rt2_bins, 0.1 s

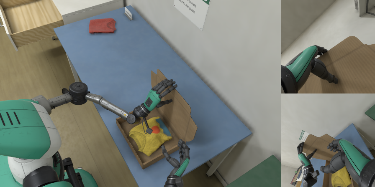R 581 -216 277, 13 99 -1, 98 -13 -15, 70, tips 15 4 124, 21 89 125, 4 89 125, -12 90 122, -28 92 108. L 711 -14 331, 100 -1 -5, -5 -2 -100, 96, tips 15 13 123, 21 -102 125, 4 -107 125, -12 -107 122, -28 -104 102. Base. Camera 245 -504 1194, 31 52 -80, 87 -50 1

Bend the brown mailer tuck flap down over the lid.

0 128 128 128 128 128 128 69 128 128 128 128 128 128 128 128 128 128 128 128 128 128 128 129 128 128 128 125 128 23 128 128 128 128 128 128 128 128 128 128 128 128 128 128 128 128 128 128
